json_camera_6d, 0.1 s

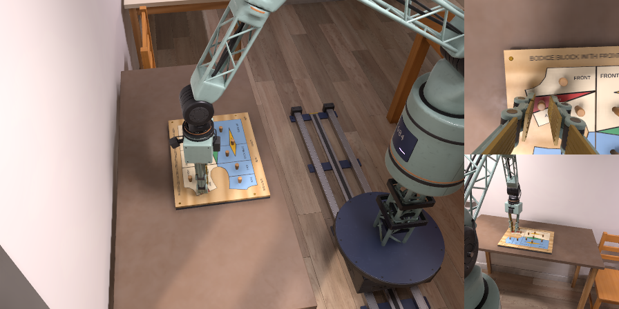R -96 95 1379, 0 68 74, 2 -74 68, 26. Camera 1123, 0 -68 -74
{"arm": {"position": [-0.096, 0.095, 1.379], "rotation": [-1.000, -0.011, 0.012, 0.016, -0.736, 0.677], "gripper": 0.026}}

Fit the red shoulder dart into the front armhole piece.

{"arm": {"position": [-0.095, 0.091, 1.376], "rotation": [-1.000, -0.011, 0.012, 0.016, -0.736, 0.677], "gripper": 0.026}}
